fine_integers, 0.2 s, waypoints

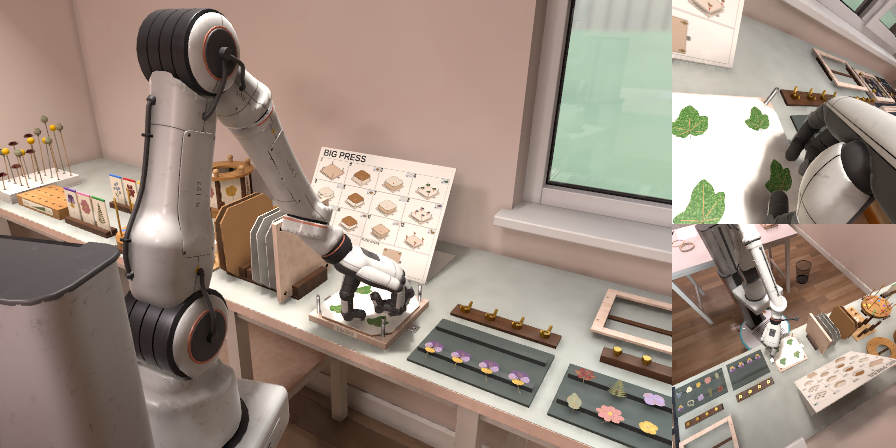R 485 -196 32, 1 -3 -100, 43 -90 3, 27, tips 23 33 155, 23 100 157, 9 62 105, -14 57 93, -30 56 84. Base. Camera -460 -382 664, 88 25 -39, 27 -96 -2
48496,-19565,3233,30338,6778,75,2663,2310,3287,15451,2332,9999,15666,892,6161,10501,-1426,5709,9303,-3024,5568,8392,0,0,0

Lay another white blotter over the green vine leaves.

48668,-19365,6532,30665,5584,-15,2617,2305,3300,15450,2296,10002,15656,894,6162,10551,-1435,5666,9353,-2979,5585,8386,-7,-42,-1
